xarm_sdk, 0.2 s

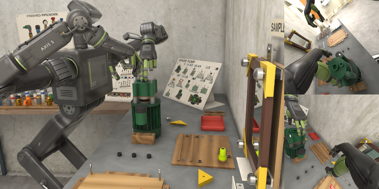R 373 -283 344, 1 25 -97, 81 56 15, 43, tips 15 18 124, 24 75 125, 6 76 126, -10 40 66, -21 39 60. L 330 5 284, -1 1 -100, -27 96 1, 96, tips 15 10 124, 24 -103 125, 6 -104 125, -10 -41 63, -22 -40 57. Base. Camera 724 -1033 487, -36 90 -25, 93 36 -5
right.set_servo_cartesian([373.4, -283.0, 344.5, 170.9, -11.6, 126.3])
right.set_gripper_position(377)
right.move_thumb(15.0, 18.1, 124.3)
right.move_index(23.8, 75.4, 125.4)
right.move_middle(5.9, 75.9, 125.6)
right.move_ring(-9.8, 39.9, 65.9)
right.move_little(-21.1, 38.7, 59.7)
left.set_servo_cartesian([330.5, 5.4, 283.7, 179.2, -0.3, -164.4])
left.set_gripper_position(850)
left.move_thumb(15.3, 9.9, 123.8)
left.move_index(24.0, -103.3, 125.2)
left.move_middle(6.0, -103.6, 124.9)
left.move_ring(-10.2, -41.4, 63.5)
left.move_little(-21.8, -39.8, 57.0)
base.move(0.0, 0.0, 0.0)

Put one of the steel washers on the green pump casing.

right.set_servo_cartesian([373.4, -283.1, 344.5, 170.9, -11.5, 126.3])
right.set_gripper_position(375)
right.move_thumb(15.3, 17.7, 124.2)
right.move_index(23.8, 75.3, 125.3)
right.move_little(-20.9, 38.6, 59.7)
left.set_servo_cartesian([330.9, 5.0, 297.9, 179.2, -0.3, -164.4])
left.move_thumb(15.2, 10.0, 124.3)
left.move_index(24.7, -103.2, 125.2)
left.move_middle(6.0, -103.7, 124.8)
left.move_ring(-10.2, -41.4, 65.1)
left.move_little(-21.8, -39.8, 58.6)
base.move(0.1, 0.1, 0.0)
